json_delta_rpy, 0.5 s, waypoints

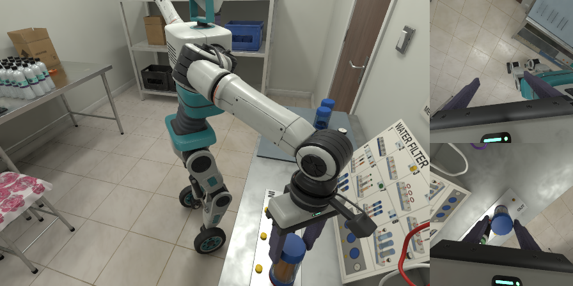R -9 -770 164, -2 0 -100, -100 2 2, 72. L 223 298 377, 0 0 -100, 0 -100 0, 128. Base. Camera -235 -951 633, 27 76 -59, 93 -36 -3

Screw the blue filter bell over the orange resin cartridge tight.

{"right": {"position": {"x": 1.0, "y": -0.1, "z": 0.0}, "rotation": {"roll": 0.9, "pitch": -0.5, "yaw": 60.4}}, "left": {"position": {"x": -0.2, "y": -0.2, "z": -0.1}}}
